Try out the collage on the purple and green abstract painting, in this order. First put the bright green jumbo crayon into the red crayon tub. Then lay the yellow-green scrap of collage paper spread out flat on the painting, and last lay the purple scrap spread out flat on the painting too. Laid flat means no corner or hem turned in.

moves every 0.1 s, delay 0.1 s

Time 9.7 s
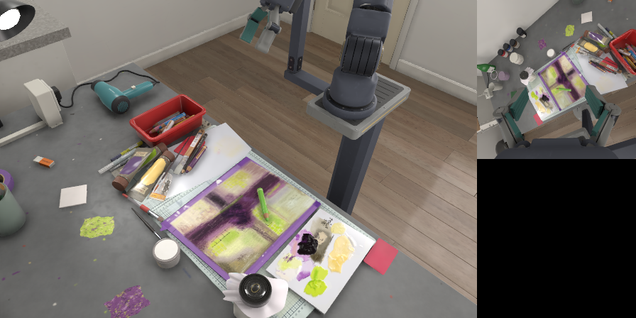C545 R513593425455581462475529592096e591551499

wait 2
R502502498499502498500
R504504495498505495500
R506507492496509491500e502489487
R509510488495512487500e503485481
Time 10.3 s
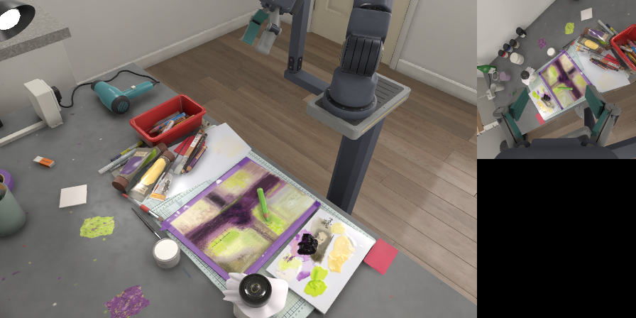C545 R513594424457582463479531593096e591550497

R511513485494516484500e502483477
R512516483492521481500e501481473
R513519481492525478500e499480468
R513522479492529475500e495479463
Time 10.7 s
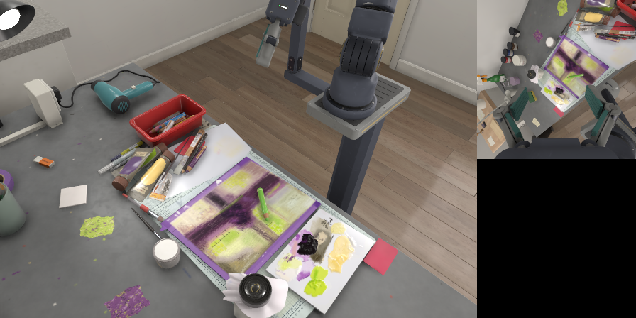C545 R518600417468587464511542590096e592542487

R512525478491534473500e492479459
R510527478491539471500e488481456
R508529478492543469500e482483454
R506531478493547468500e477486453
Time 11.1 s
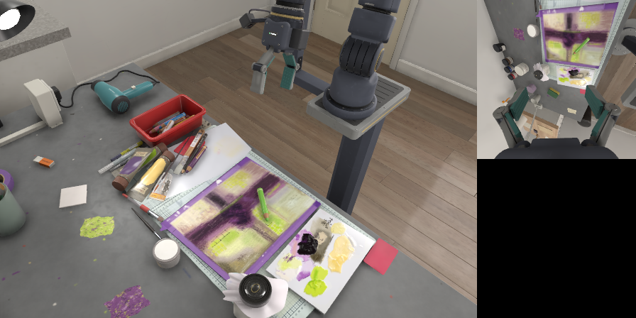C545 R523611408486592464570535563096e588533469

R502534480494551467500e472490453
R498537482496555466500e466494454
R495538486497558466500
R493540490499559467500
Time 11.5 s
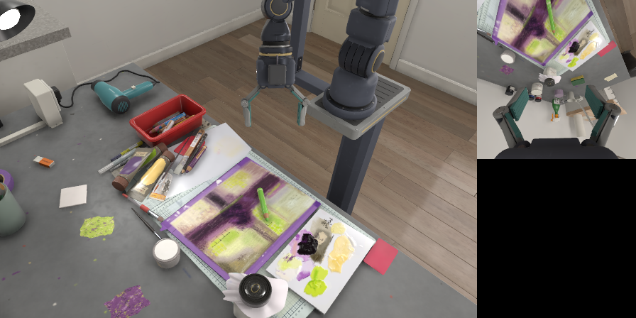C545 R524626399503591459599491489096e575528447

R491542495500560467500e456509466
R490543500502560468500e453513473
R490543506503559469500e453517478
R492543510504557471500e455520482
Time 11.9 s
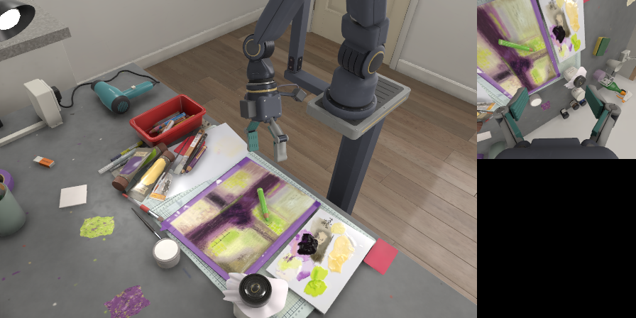C545 R520645396509588453536453419096e555532432

R494542513505555473500e458522487
R497539516506551475500e461523492
R500536518506547477500e465523496
R502533517506542480500e469522499
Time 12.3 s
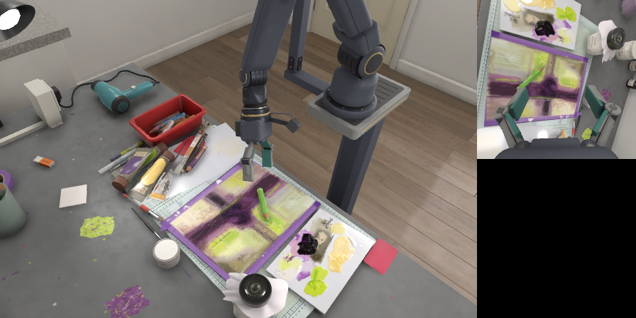C545 R518664402506588453445464425096e535542425

R504529517506537483500e474521500
R506524515505531485500e479518501
R506519512505524488500e484515502
R505514509504518492500
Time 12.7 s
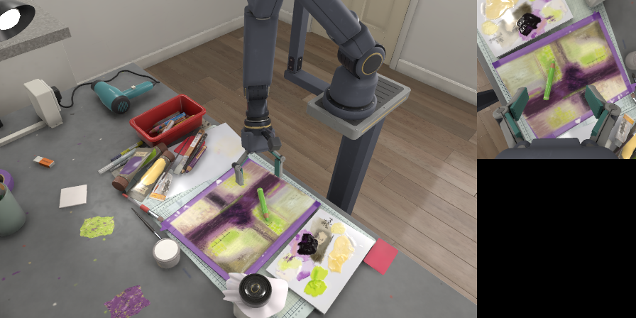C545 R520677409505590457406490468096e523552425

R503508506502511495500
R501503503501505498500
hold
R500500500
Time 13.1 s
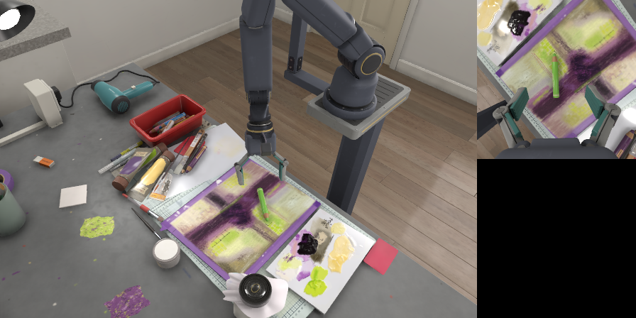C545 R521681412505591459401500487096e519555426

R500500500500499500500
hold
R500503498
R501509496
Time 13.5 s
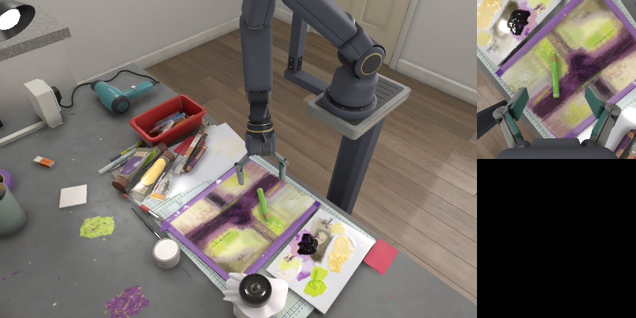C545 R521681412505591460401500487096e519555426

R501515493
R501520491
R502521491
R502517493
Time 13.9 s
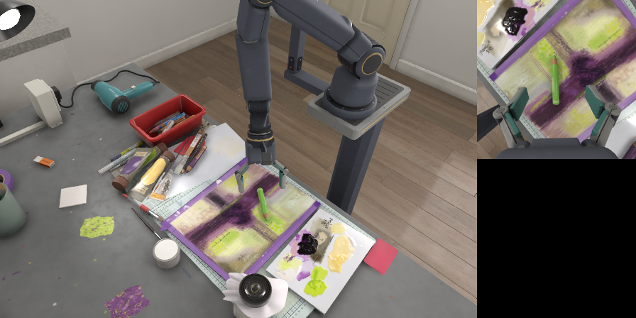C545 R521688409505591460401500487096e515562422

R501512495
R500507497
R500503498
R500501499
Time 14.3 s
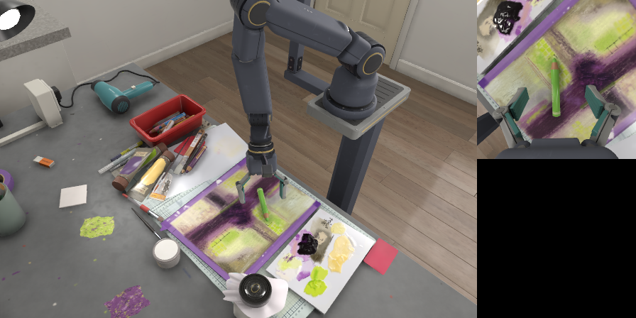C545 R522694407505591460401500487096e512568417

hold
hold
R500500500500500499460
R500500500500500499460
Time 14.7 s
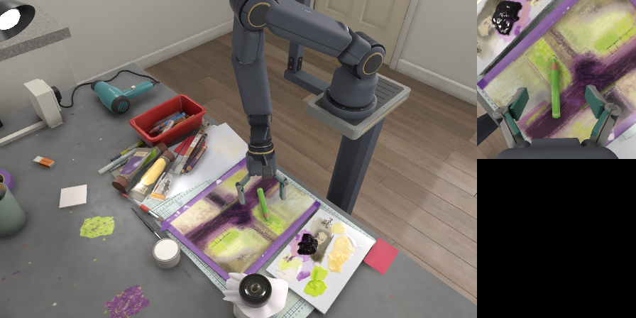C545 R522694406505591460401500487096e512569417

R500500500500500500460
hold
hold
R500500500500500500460
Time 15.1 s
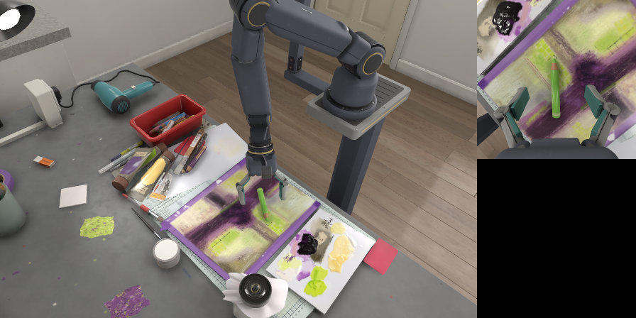C545 R522694406506591460401500487092e512569417

R500500500500500500460
R500500500500500500460
R500500500500500500460
R500500500500500500460
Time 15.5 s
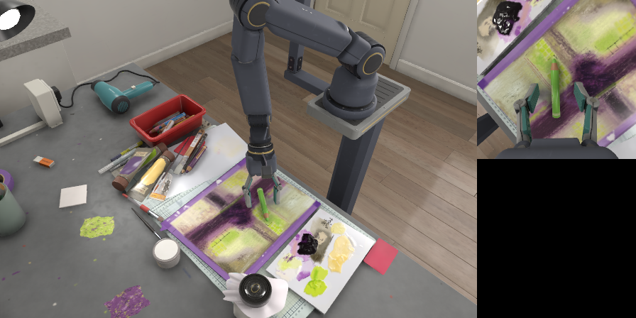C545 R522694406506591460401500487058e512569417

R500500500500500500460
R500500500500500500460
R500500500500500500465
hold
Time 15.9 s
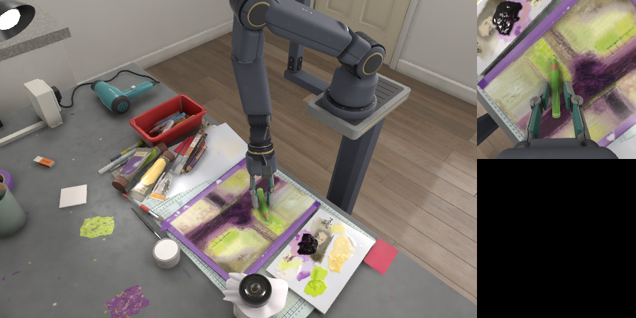C545 R522694406506591460401500487022e512569417

hold
hold
hold
hold
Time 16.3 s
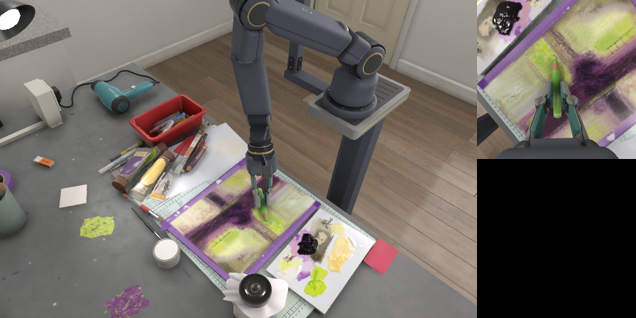C545 R522694406506591460401500487014e512569417

R499493502
R497484504500502500500
R494474506500504500500
R491467509500505500500
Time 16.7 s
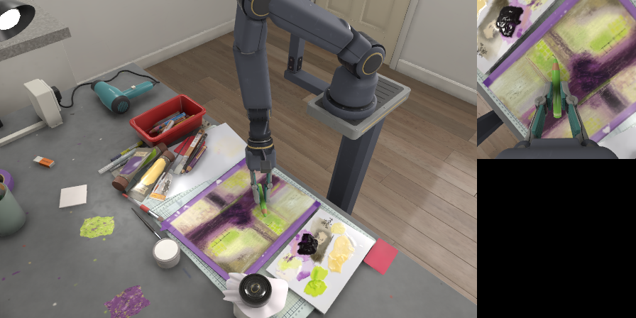C545 R521689408505591460401500489014e514565419

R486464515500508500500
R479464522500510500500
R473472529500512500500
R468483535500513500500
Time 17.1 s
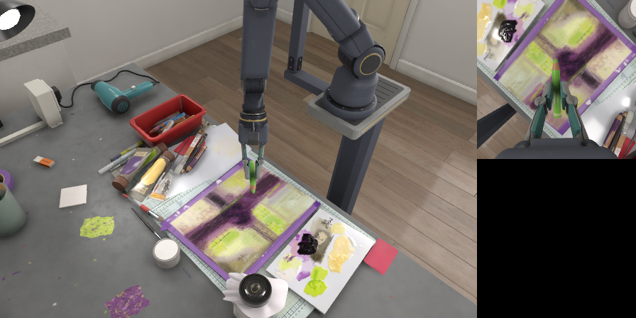C545 R513673416499591459400500502014e524549431

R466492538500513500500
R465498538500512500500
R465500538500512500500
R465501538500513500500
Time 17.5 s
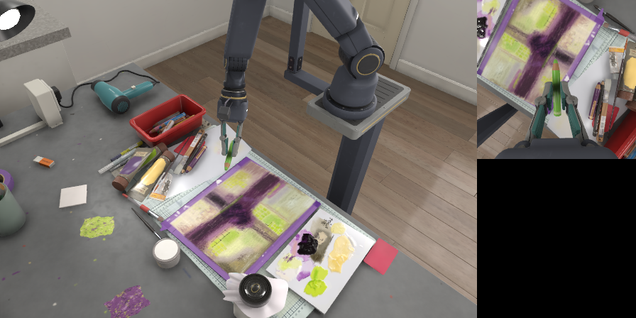C545 R499670432492591460402501521003e524548439

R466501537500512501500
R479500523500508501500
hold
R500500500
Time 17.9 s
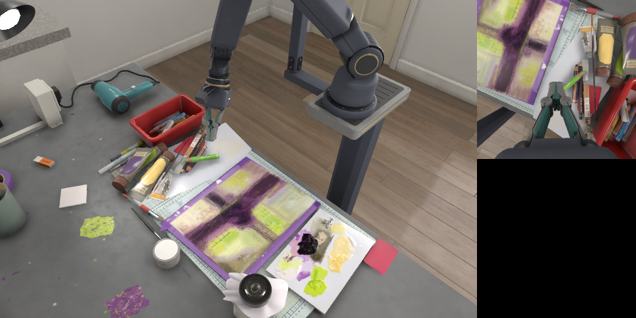C545 R487670445486591461406501535000e519552444

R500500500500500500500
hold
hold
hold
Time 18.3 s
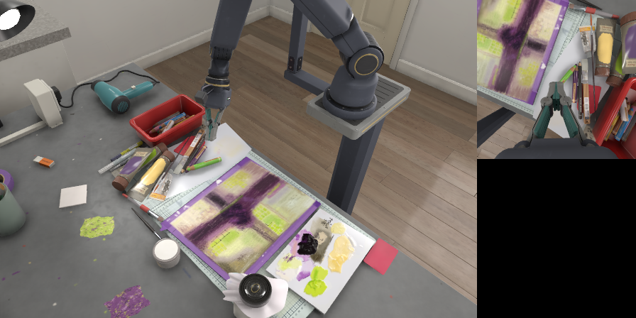C545 R487670445486591461406501535000e519552444

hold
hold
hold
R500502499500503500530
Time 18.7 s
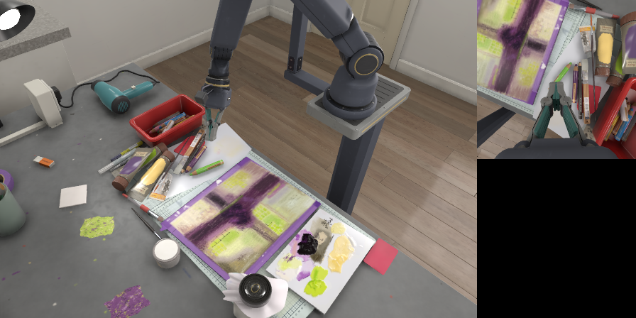C545 R487670445486591461406501535000e519552444

R499504499500507500500
R499507499500511500500
R499509498500514500500
R499510498501516500500
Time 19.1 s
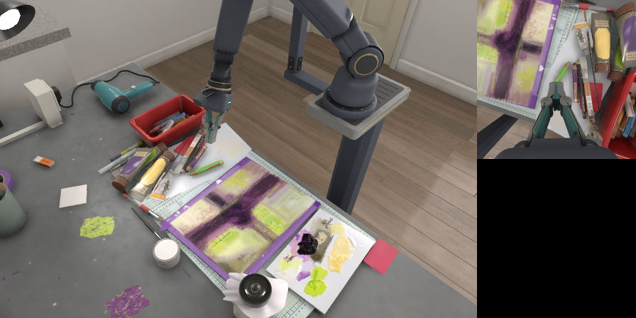C545 R487673444481591463412501547000e519552445

R499510498501517500500
R499510497500518500500
R499510497500518500500
R499510498500517500500
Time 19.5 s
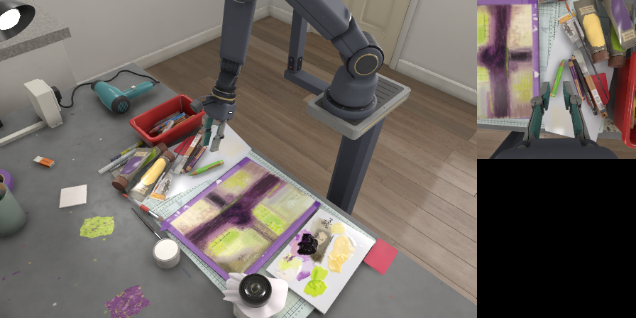C545 R487677443472591470427500569028e517554444

R499509498501515500500
R499508499501513500500
R499507499500511500500
R499504499500508500500
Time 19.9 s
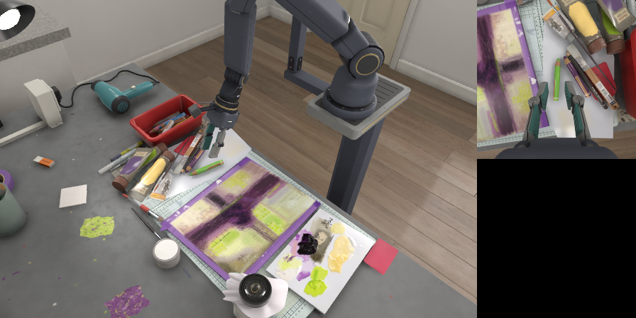C545 R486681443466591477444500583030e515557440

R500502500500505500500
R500502500
hold
hold
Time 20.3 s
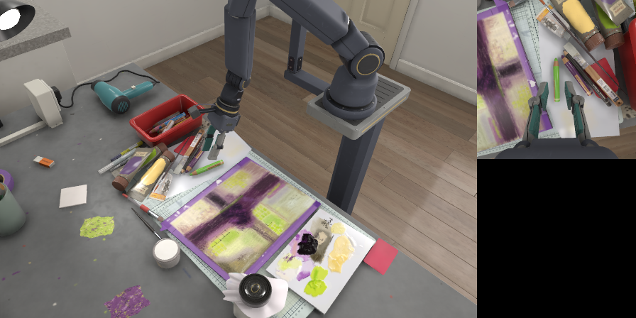C545 R486682442465591479450500586030e514558438

hold
R499505499
R497512498
R494518497
R493521497
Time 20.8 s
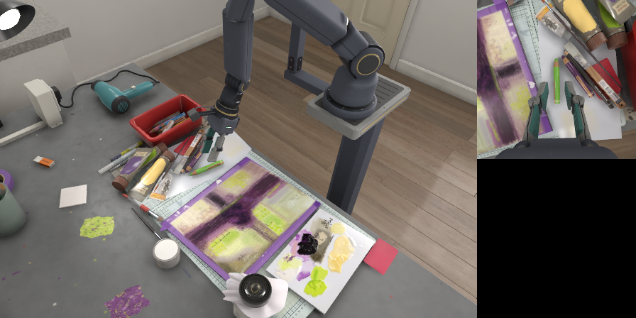C545 R485685442465591479449500586030e512561437

R495519497
R496515498500499500500
R496510498
R498506499
